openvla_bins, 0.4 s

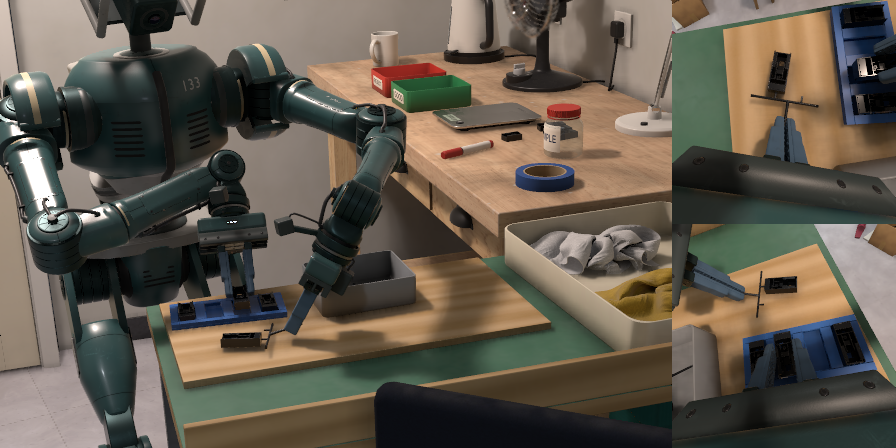R -155 104 1807, 15 92 -36, -98 10 -15, 24. L -64 153 1704, -46 87 19, 9 -17 98, 3. Base. Camera 1539, -5 -94 -33

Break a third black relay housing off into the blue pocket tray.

128 133 130 126 129 127 0 128 128 128 128 128 128 0 128 128 128
